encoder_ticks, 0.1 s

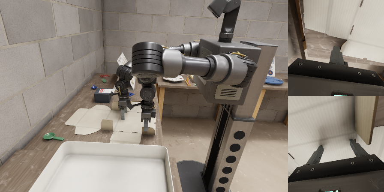R joints 89 -6 -120 61 -64 15 -19, 565 -26 15, -5 0 -100, -2 -100 0, 85. L joints 100 24 -121 123 -63 -6 3, 414 190 69, 0 1 -100, -2 -100 -1, 0. Torso joints 713. Base. Camera 398 924 581, 4 -91 -41, -100 -7 5
3055,1984,685,2744,1322,2224,1832,85,3186,2323,666,3445,1336,1979,2085,0,713,0,0,2048

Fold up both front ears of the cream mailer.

3042,1975,678,2722,1323,2234,1827,85,3161,2285,689,3423,1351,1971,2106,0,712,0,0,2048
